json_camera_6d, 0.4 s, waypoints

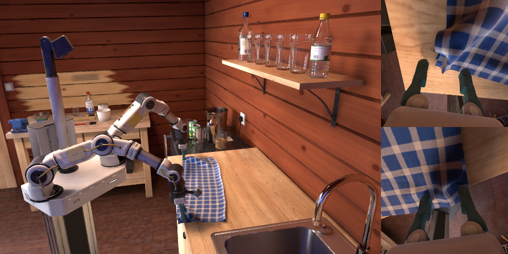R -33 372 1225, 16 93 33, 2 33 -94, 47. L -41 181 1755, 8 93 36, 2 36 -93, 54. Camera 1678, -3 -95 -32
{"right": {"position": [-0.033, 0.372, 1.225], "rotation": [0.987, -0.156, -0.033, 0.020, 0.329, -0.944], "gripper": 0.047}, "left": {"position": [-0.041, 0.181, 1.755], "rotation": [0.996, -0.083, -0.012, 0.019, 0.358, -0.934], "gripper": 0.054}}

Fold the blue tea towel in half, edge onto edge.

{"right": {"position": [-0.073, 0.348, 1.205], "rotation": [0.891, -0.254, -0.377, -0.173, 0.578, -0.797], "gripper": 0.036}, "left": {"position": [-0.010, 0.171, 1.634], "rotation": [0.990, -0.135, -0.028, 0.021, 0.345, -0.938], "gripper": 0.040}}
